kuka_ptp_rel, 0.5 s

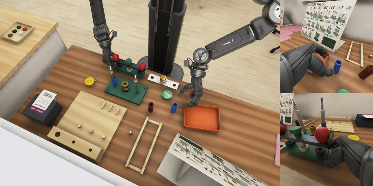R joints -12 38 -33 102 41 -17 37, 360 -112 25, 0 67 -74, 100 0 0, 22, tips 12 16 104, 12 63 105, 5 37 53, -8 35 47, -18 35 43. L joints 35 65 -89 110 -21 -54 166, 454 285 88, 51 -43 -74, -64 -77 0, 45, tips 12 -10 104, 20 -68 105, 5 -68 105, -8 -34 55, -18 -33 50. Torso joints 821. Base. Camera 850 268 798, -43 -22 -87, -41 91 -3

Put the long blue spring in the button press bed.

R: PTP_REL {A1 0.05, A2 0.01, A3 -0.06, A4 -0.08, A5 0.05, A6 0.07, A7 -0.02}
R: GRIP(7.3)
L: PTP_REL {A1 -3.04, A2 -2.68, A3 4.05, A4 -2.68, A5 0.16, A6 0.70, A7 -1.96}
